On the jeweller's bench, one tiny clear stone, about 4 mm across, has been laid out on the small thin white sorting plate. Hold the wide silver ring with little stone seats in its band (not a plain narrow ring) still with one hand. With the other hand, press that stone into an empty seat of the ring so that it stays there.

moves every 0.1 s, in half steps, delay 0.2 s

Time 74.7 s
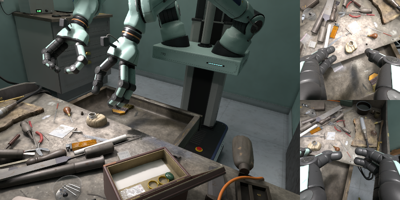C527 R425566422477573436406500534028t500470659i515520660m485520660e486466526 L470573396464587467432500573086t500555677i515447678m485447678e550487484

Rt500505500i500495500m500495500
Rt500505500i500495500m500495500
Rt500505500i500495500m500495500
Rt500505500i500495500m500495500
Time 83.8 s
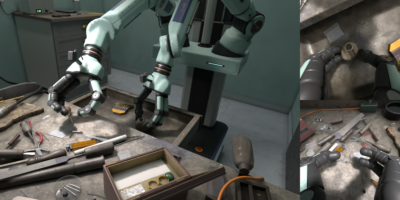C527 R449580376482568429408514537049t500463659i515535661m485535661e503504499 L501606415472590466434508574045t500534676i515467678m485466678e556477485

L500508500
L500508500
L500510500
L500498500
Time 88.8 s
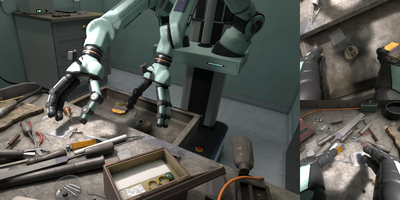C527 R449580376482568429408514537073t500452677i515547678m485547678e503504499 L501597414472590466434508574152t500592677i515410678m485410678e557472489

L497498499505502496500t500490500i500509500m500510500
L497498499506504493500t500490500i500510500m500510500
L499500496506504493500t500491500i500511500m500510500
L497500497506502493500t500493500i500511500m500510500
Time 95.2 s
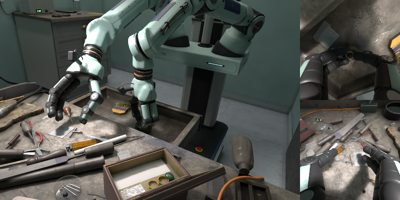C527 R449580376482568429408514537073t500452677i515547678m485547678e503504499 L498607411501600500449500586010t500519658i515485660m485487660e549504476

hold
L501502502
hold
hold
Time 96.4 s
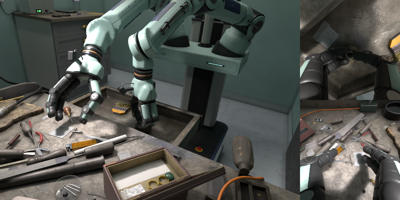C527 R449580376482568429408514537073t500452677i515547678m485547678e503504499 L498607411501600500449500586010t500519658i515485660m485487660e549505476

Lt500495499i500506496
hold
hold
hold
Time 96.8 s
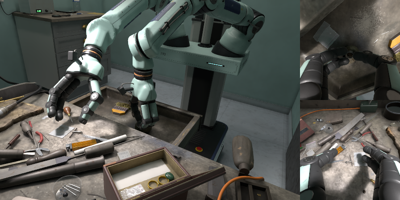C527 R449580376482568429408514537073t500452677i515547678m485547678e503504499 L498607411501600500449500586010t500519658i515485660m485487660e549505476

hold
L500496500
L500490500
L500482500
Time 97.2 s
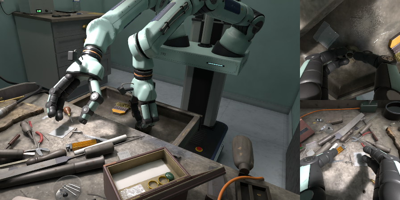C527 R449580376482568429408514537073t500452677i515547678m485547678e503504499 L498606411501600500449500586010t500519658i515485660m485487660e549505476

L500478500
L500476500
L500476500
L500480500
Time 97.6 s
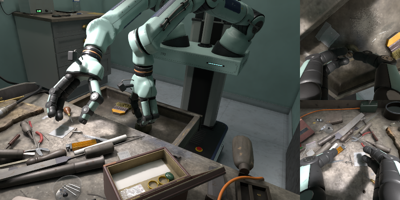C527 R449580376482568429408514537073t500452677i515547678m485547678e503504499 L498602411500600500449500586010t500519658i515485660m485487660e550502476

L501488502
hold
L500498500
hold
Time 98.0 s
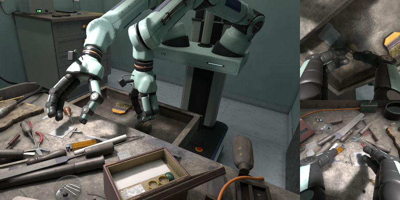C527 R449580376482568429408514537073t500452677i515547678m485547678e503504499 L498600411501600500449500586010t500519658i515485660m485487660e550500476

hold
L500500500499500503500
hold
L501498502500500500500
L504484500
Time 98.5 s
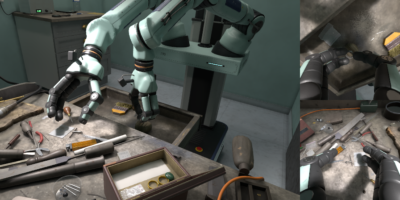C527 R449580376482568429408514537073t500452677i515547678m485547678e503504499 L498600411500600500449500586010t500519658i515485660m485487660e550499477

L510460498
R502500499 L518432497500500504500
R501500497 L529414498497500510500
R501502497 L538418492496500517500
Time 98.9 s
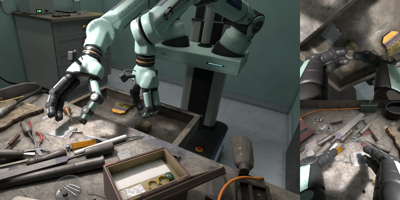C527 R449580376482568429408514537073t500452677i515547678m485547678e503504499 L500590411498600499449499586010t500519658i515485660m485488660e552493478

L541440491495500526500
R501502497 L541464489493502533500
L540474487492502535500
R501502497 L538476488490500536500
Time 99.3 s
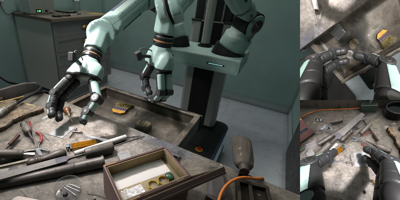C527 R449580375482568429408514537073t500452677i515547678m485547678e503506499 L507579409481598495450495586010t500519658i515485660m485488660e565471479

L540476487490500536500
R501502497 L541476489492500537500
R500502496 L540478487497498537500
L536480489503496535500e612492456
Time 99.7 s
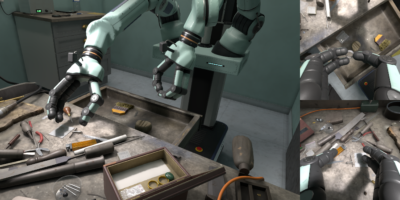C527 R449580375482568429408514537073t500452677i515547678m485547678e503506499 L516573406453588488453487587010t500519659i515485660m485488660e587459473

R499502498 L532482488511494534500e597506457
R499500498 L526484490516492532500e586516457
L524488489522490530500
R501502497 L522490492524490530500i500507496
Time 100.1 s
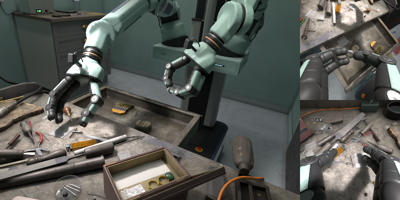C527 R449581374482568429408514537073t500452677i515547678m485547678e503508498 L522569404435575491453469583010t500519659i515485660m485488660e608459465

R501502497 L522488490524490530500
R501502497 L522488490524490530500
R501500497 L521490492524490530500
R501502497 L521490492524490530500
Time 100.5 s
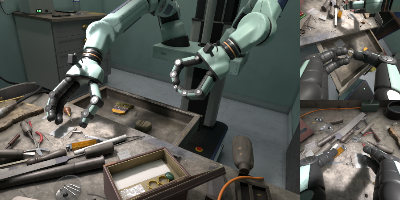C527 R449581374482568429408514537073t500452677i515547678m485547678e503509498 L526566402421561497456446572010t500519659i515485660m485488660e621465458

R501502497 L521490492524490530500
R499502498 L521492492523492528500
R499502498 L519492495525492527500
R499502498 L515492494528490524500
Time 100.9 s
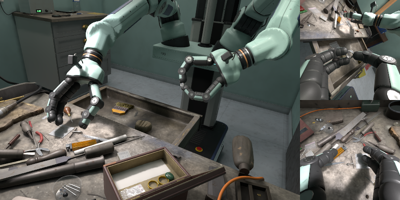C527 R449582373482568429408514537073t500452677i515547678m485547678e503510498 L530564401410545500464427558010t500519659i515485660m485488660e630471453

L511496496530490519500
R499502498 L507498497533494513500
L502500499536496510500
R501502497 L500502500536496506500
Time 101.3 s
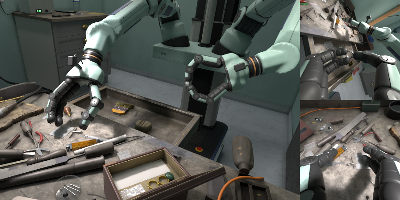C527 R450582373482568429408514537073t500452677i515547678m485547678e502511498 L532563400406533503471412537010t500519659i515485660m485488660e634477450

R501500497 L498502501537496503500
R501502497 L498502501537496503500
L498504501536496506500
R499502498 L500502500536494506500
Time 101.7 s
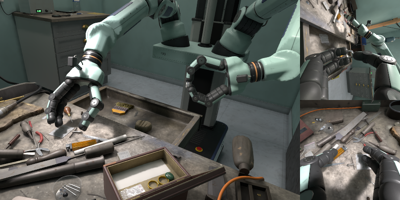C527 R450583372482568429408514537073t500452677i515547678m485547678e502512498 L532563400404528509473404510010t500519659i515485660m485488660e632480448

R501502497 L500502500536496504500
L498500501536496504500
R501502497 L498504501536496506500
L498504501536496506500
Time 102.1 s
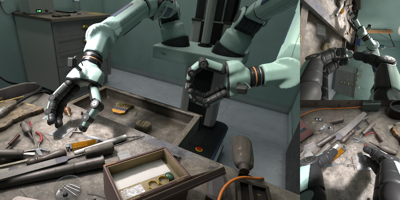C527 R450583372482568429408514537073t500452677i515547678m485547678e502513498 L532563400403523512476404487010t500519659i515485660m485488660e630484446

R499502498 L500502500536496504500
R499502498 L498502501536496504500
R499502498 L498502501536494506500
R499502498 L500502500537496503500
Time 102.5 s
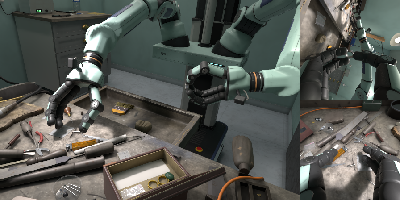C527 R450584371482568429408514537073t500452677i515547678m485547678e502515497 L531564401402515514480412458010t500519659i515485660m485488660e629488444

R499502498 L500502500537498501500
L498500501536500499500
R500502500 L496500501535502497500
R500504500 L498500501535506496500
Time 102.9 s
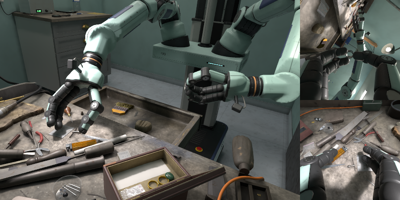C527 R450584371482568429408514537073t500452677i515547678m485547678e502516497 L531564401402511516481426435010t500519659i515485660m485488660e628491443

L498502501536510493500m500503499
R499504498 L496500500535510491500
L496500500533510492500
R500502500 L498500501528508494500
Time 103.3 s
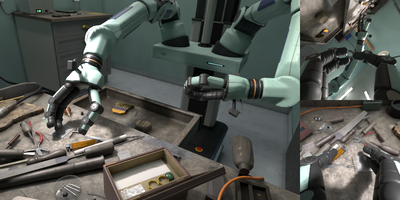C527 R450585370482568429408514537073t500452677i515547678m485547678e501517497 L531564401403510524474444421010t500519659i515485660m485488660e623494442

hold
L500500500504502499500t500496499m500502499
Lt500497499i500506496
hold
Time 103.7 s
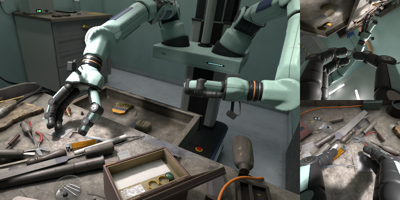C527 R450585370482568429408514537073t500452677i515547678m485547678e501517497 L531564401405510529470455416010t500519659i515485660m485488660e621497441

L500498500502500499500
R500500500 L498498501512502498500
L498500501523506493500
R500502500 L497500499525508493500
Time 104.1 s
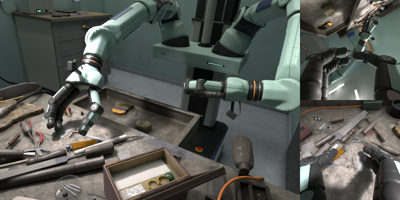C527 R450585370482568429408514537073t500452677i515547678m485547678e501517497 L530564401405510530469459415010t500519659i515485660m485488660e621497441

R500502500 L498500501521506494500t500496498
L499500503512504498500i500507496
Lt500497498i500506496
hold
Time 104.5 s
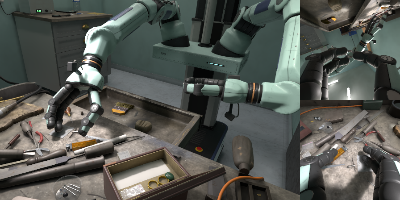C527 R450585370482568429408514537073t500452677i515547678m485547678e501518497 L530564401407509536463473411010t500519659i515485660m485488660e618501440

L500500500
Lt500497499m500501499
R500500500
R500502500
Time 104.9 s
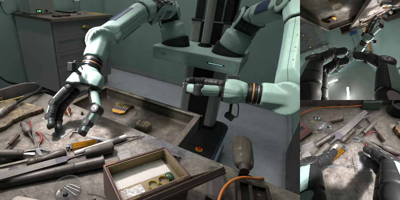C527 R450585370482568429408514537073t500452677i515547678m485547678e501518497 L530564401407508536463473411010t500519659i515485660m485488660e618501440

hold
R500502500
hold
hold
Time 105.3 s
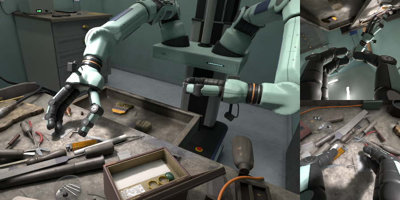C527 R450586370482568429408514537073t500452677i515547678m485547678e501518497 L530564401407508536463473411010t500519659i515485660m485488660e618501440

hold
R500502500
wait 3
R501502502
R501504502
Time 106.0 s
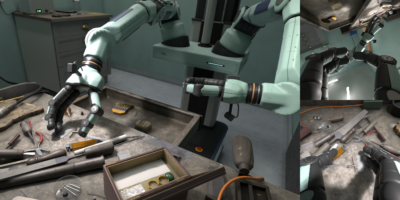C527 R450586370482568429408514537073t500452677i515547678m485547678e501518497 L530564401407508536463473411010t500519659i515485660m485488660e618501440

R500504500
hold
hold
hold
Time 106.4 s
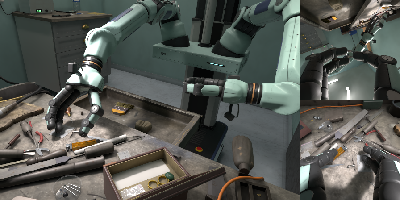C527 R450586370482568429408514537073t500452677i515547678m485547678e501518497 L530564401407508536463473411010t500519659i515485660m485488660e618501440

hold
R503504501
R506504500
R510504498m500501500
R513504500
R515504501
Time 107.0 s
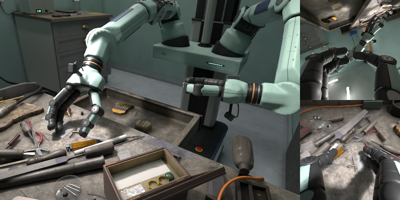C527 R450586370481568429408514537073t500452677i515547678m485547678e502518497 L530564401407508536463473411010t500519659i515485660m485488660e618501440

R516504503
R516504503
R516504503
R516504503
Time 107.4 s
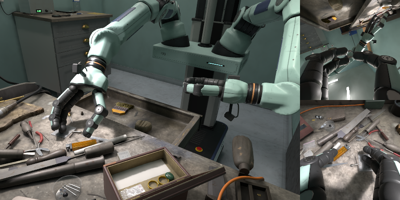C527 R454586370481567429408513537073t500452677i515547678m485548678e505515497 L530564401407508536463473411010t500519659i515485660m485488660e618501440

R510504503m500499501
R505504502
hold
R503504501m500499500
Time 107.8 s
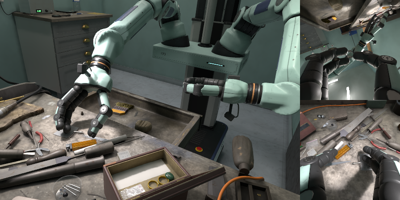C527 R456586371481567429408513537073t500452677i515547678m485548678e506513497 L530564401407508536463473411010t500519659i515485660m485488660e618501440

hold
hold
hold
hold
hold
